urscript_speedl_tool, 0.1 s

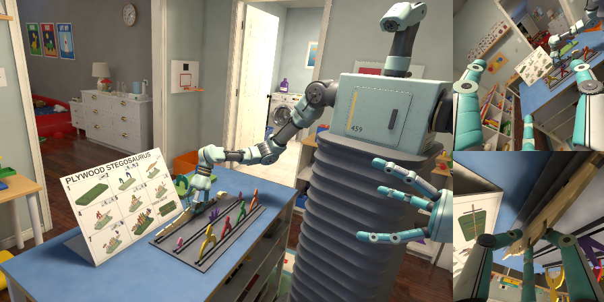R -96 602 974, -22 91 -36, 85 0 -52, 24, tips 0 -20 146, 17 10 146, -17 10 146. L 316 237 473, -76 7 65, 65 16 74, 142, tips 0 82 147, 71 -41 147, -71 -41 147. Base. Camera 652, 2 32 95, 100 -7 0

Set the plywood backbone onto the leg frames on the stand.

speedl(in_tool([0.000, 0.000, 0.000, 0.00, 0.00, 0.00]), a=5) # right
rq_move(224) # right
set_thumb([0.000, 0.038, 0.000]) # right
set_index([-0.040, -0.030, 0.001]) # right
set_middle([0.038, -0.021, 0.000]) # right
speedl(in_tool([0.000, 0.000, 0.000, 0.00, 0.00, 0.00]), a=5) # left
rq_move(0) # left
set_thumb([0.000, 0.000, 0.000]) # left
set_index([0.000, 0.000, 0.000]) # left
set_middle([0.000, 0.000, 0.000]) # left
set_base([0.000, 0.000, 0.00])
